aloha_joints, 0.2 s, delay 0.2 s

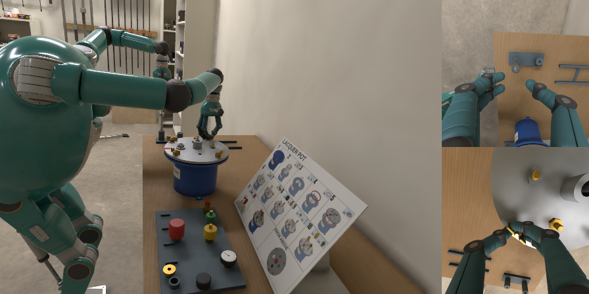R joints 101 24 -64 65 -100 96 42, 561 17 182, 1 0 -100, -95 -31 -1, 3, tips 0 -12 145, 12 0 142, -12 17 148. L joints 94 108 -75 115 -75 83 28, 395 423 249, 1 0 -100, 100 -1 1, 34, tips 0 26 145, 12 -25 147, -12 -25 146. Torso joints 435. Base. Camera 296 -1024 561, 27 89 -37, 96 -26 9
[1.643, 1.889, -1.301, 2.012, -1.315, 1.442, 0.494, 0.27, 0.000, 0.026, 0.145, 0.012, -0.025, 0.147, -0.012, -0.025, 0.146, 1.768, 0.422, -1.109, 1.135, -1.748, 1.669, 0.740, 0.03, 0.000, -0.012, 0.145, 0.012, 0.000, 0.142, -0.012, 0.017, 0.148, 0.435, 0.000, 0.000, 0.000]

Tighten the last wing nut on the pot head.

[1.643, 1.889, -1.301, 2.013, -1.315, 1.442, 0.494, 0.27, 0.000, 0.026, 0.146, 0.012, -0.025, 0.146, -0.012, -0.025, 0.146, 1.759, 0.431, -1.099, 1.151, -1.753, 1.670, 0.956, 0.00, 0.000, 0.021, 0.123, 0.012, -0.004, 0.141, -0.012, -0.020, 0.128, 0.435, 0.000, 0.000, 0.000]
